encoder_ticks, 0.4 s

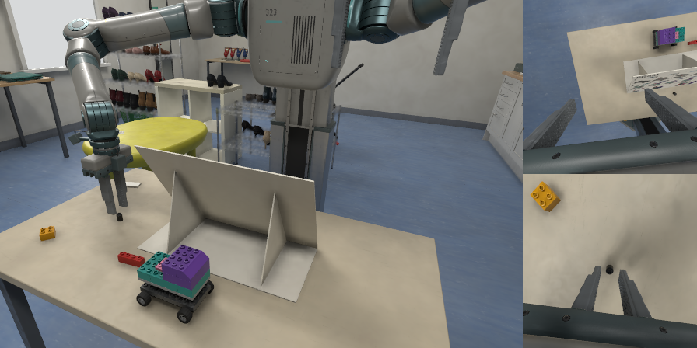R joints 74 57 -108 106 70 -63 -38, 512 -356 787, 0 0 -100, -100 -6 0, 34. L joints 114 50 -95 107 109 -98 58, 551 285 1216, 0 0 -100, 0 -100 0, 128. Torso joints 782. Base. Camera 1050 301 1249, -84 -34 -42, -39 92 3
2885,2693,817,3255,2849,1336,1617,34,3347,2622,968,3270,3285,928,2705,128,782,0,0,2048

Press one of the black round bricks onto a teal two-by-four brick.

2859,2678,814,3229,2834,1358,1617,34,3347,2621,968,3270,3285,928,2705,128,781,0,0,2048
